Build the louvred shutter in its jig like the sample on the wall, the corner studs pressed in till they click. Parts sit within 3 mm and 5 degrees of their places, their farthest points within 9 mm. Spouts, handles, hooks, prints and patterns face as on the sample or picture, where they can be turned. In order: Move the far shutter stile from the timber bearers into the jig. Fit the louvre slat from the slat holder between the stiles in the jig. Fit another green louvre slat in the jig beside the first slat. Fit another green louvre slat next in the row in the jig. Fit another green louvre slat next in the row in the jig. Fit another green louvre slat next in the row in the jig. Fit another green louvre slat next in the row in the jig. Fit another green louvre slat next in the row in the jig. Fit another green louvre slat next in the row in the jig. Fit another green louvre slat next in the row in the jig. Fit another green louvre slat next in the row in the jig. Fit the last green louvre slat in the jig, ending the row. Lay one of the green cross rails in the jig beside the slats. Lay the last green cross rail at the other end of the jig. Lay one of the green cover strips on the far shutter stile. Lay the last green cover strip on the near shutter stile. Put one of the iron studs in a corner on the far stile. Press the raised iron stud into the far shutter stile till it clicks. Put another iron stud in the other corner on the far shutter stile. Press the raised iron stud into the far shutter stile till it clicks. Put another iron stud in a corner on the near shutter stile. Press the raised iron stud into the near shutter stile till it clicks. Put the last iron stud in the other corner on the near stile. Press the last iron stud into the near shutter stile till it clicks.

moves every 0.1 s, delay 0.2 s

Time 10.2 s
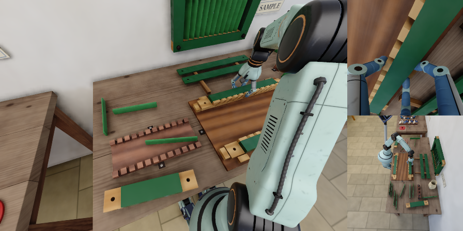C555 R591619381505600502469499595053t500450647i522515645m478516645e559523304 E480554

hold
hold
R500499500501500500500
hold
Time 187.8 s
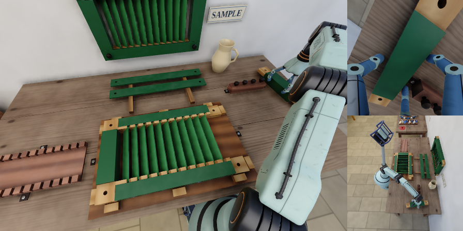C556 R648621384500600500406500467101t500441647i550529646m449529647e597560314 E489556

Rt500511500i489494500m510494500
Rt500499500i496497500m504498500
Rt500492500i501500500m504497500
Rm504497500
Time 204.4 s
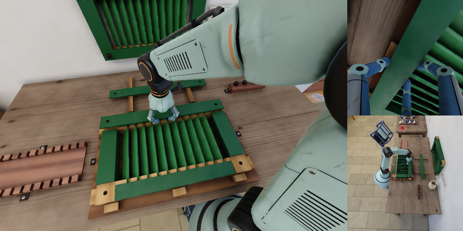C556 R489613328500600505518505402059t500455646i526521645m474521645e539507267 E489556

R500506500
R500505500
R500503500
R500502499
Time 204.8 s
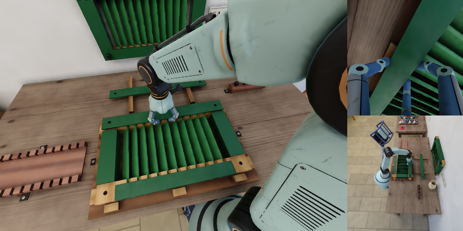C556 R489615328501600505518505402059t500455646i526521645m474521645e538508269 E489556

R500502498
R501502497
hold
R500503498
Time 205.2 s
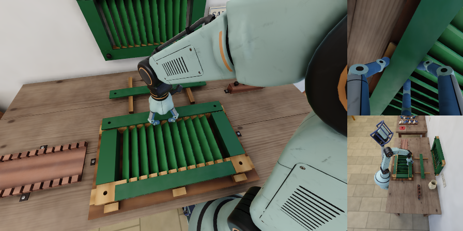C556 R489616328500600505518505402058t500455646i526520645m474520644e538508269 E489556

hold
R500503499
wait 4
R500503498
hold
R501503498
Ri490491497m509490498
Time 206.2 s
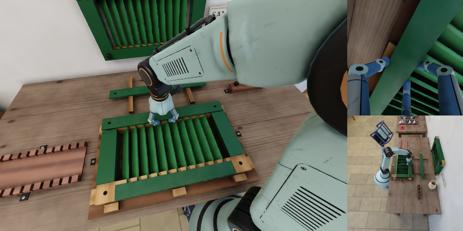C556 R489616327501600505518505402058t500454647i527519644m474520644e538508268 E489556

hold
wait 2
R500504499t500518497i493492498m507492498
Rt500507499i504499501m496499501
Rt500495500i517506502m483506503
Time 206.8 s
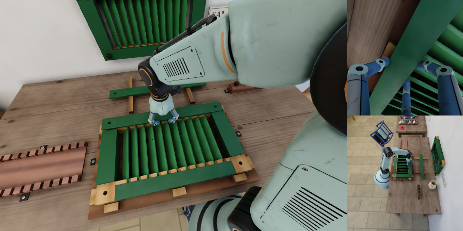C556 R489616327500600505518505402058t500454647i526520644m474519644e538508268 E489556

Rt500491500i521509502m478509503
Rt500491500i521508501m474510503
Ri510504500m477510502
Rt500499500m493503500
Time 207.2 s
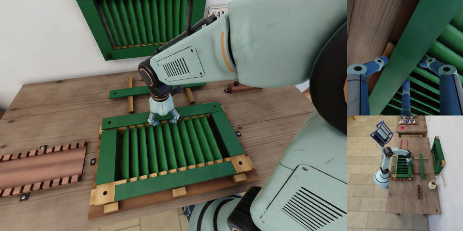C556 R489616327500600505518505402073t500449647i539524647m470520644e538508268 E489556

Ri506502500
R500499499i507502500m495502500
R500496499i508502500m494502500
R500488499i507502500
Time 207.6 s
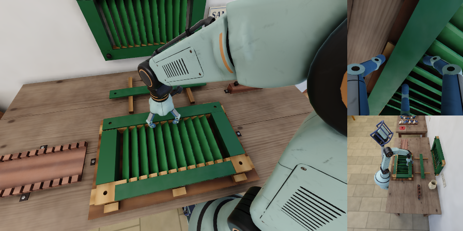C556 R489617327501600505518505402090t500444647i544526647m455527647e538508268 E489556

R500479499i501501500
R499477508i498500500m501500500
R497481525i497499500m502499500
R495489541499500500500m503499500
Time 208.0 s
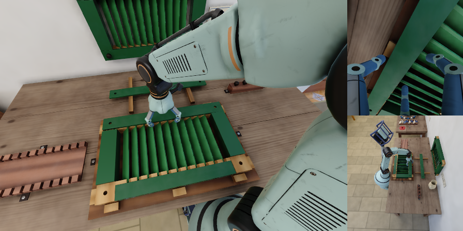C556 R489611327501600506518505402099t500444647i551528647m449528647e540507266 E489556

R494497552498500500500
R494501557498500500500
R494502558498500500500
R494502553
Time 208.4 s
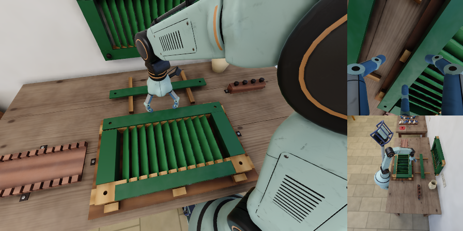C556 R487606343501600504519503402095t500445647i549528647m452528647e535511275 E489556

R494502548499501500500
R495501542
R496501536500500500500
R497503528
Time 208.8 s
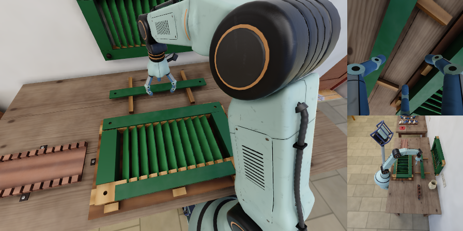C556 R485607366501600500518500402095t500445647i548528647m452528647e526523292 E489556

R498508519500500501500
R499509512
R499508505500500500500
R499505501
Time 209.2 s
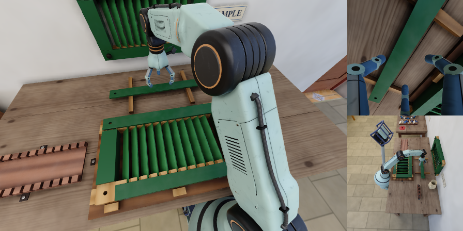C556 R484608379500600499518499402095t500445647i548528647m452528647e523532302 E489556

R500502500
hold
hold
hold
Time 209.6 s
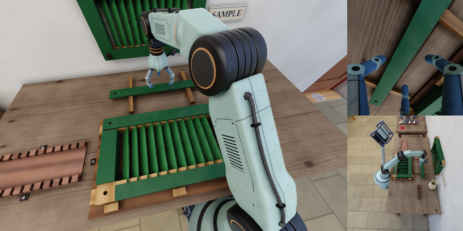C556 R484611380500600499518499402095t500445647i548528647m452528647e522534304 E489556

hold
R500495500500501500500
R500490499500502500500
R500487496500507500500
R500487493500514500500
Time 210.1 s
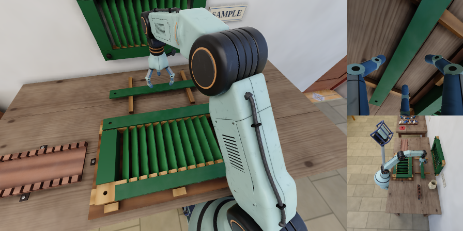C556 R484610380500600499517499402095t500445647i548528647m452528647e522534304 E489556

R501491490500520500500
R502495487500525500500
R502498485500529500500
R501498485500530500500
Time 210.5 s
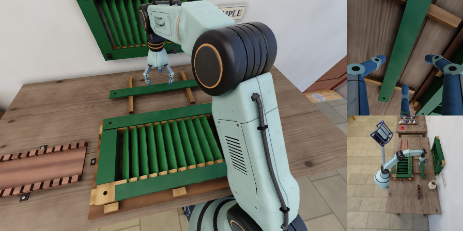C556 R484605377500600499498499400095t500445647i548528647m452528647e523531301 E489556

R501498484500530500500
R501498484500531500500
R502498484499532500500
R502498485499531500500
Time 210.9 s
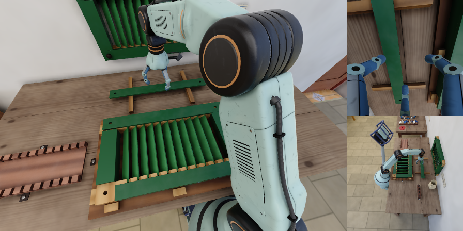C556 R484604371500600500454500411095t500445647i548528647m452528647e525525295 E489556

R501498485500531500500
R501498484500531500500
R502498484500531500500
R502497484499531500500
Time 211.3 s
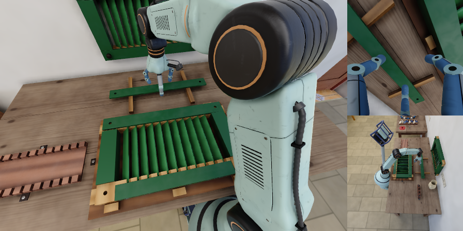C556 R485603364500600500418500443095t500445647i548528647m452528647e527521290 E489556

R502498484499531500500
R502498484500532500500
R501498484500531500500
R501498484500531500500
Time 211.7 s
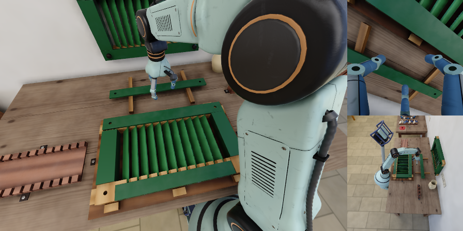C556 R486602357500600499401500486095t500445647i548528647m452528647e530517285 E489556

R501498485500531500500
R502498485499532500500
R502497484499532500500
R502498484500531500500
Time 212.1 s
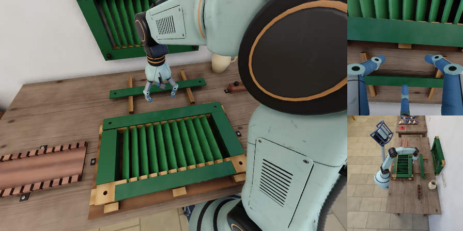C556 R486601350501600500406500534095t500445647i548528647m452528647e532514280 E489556

R501498484500531500500
R501498484500531500500
R502498486500528500500
R502498487499525500500
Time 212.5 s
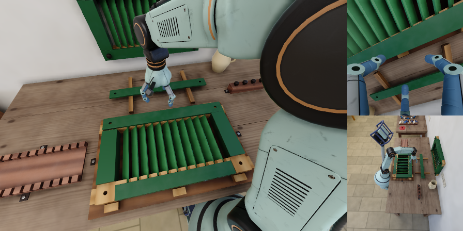C556 R487600343501600500432501574095t500445647i548528647m452528647e535511275 E489556

R501499489499522500500
R500501491500518500500
R501504493500515500500
R501506495500511500500
